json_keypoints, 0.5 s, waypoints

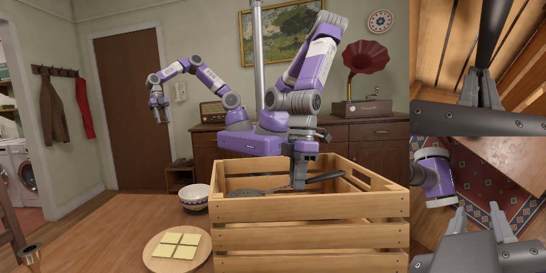R 440 -234 333, 0 37 -93, 100 0 0, 40. L 340 464 167, 18 2 -98, 42 90 10, 8. Camera 826 800 418, -51 -84 -17, -84 53 -9
{"right": {"points": [439.8, -278.1, 444.6, 409.7, -233.4, 333.2, 470.0, -233.6, 333.1]}, "left": {"points": [318.2, 461.0, 285.1, 345.5, 476.4, 168.4, 333.8, 450.8, 165.7]}}

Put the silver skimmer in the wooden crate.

{"right": {"points": [439.9, -278.6, 444.5, 409.8, -233.9, 333.2, 470.0, -234.1, 333.1]}, "left": {"points": [316.2, 463.1, 176.9, 345.5, 472.7, 60.5, 337.1, 454.6, 58.6]}}
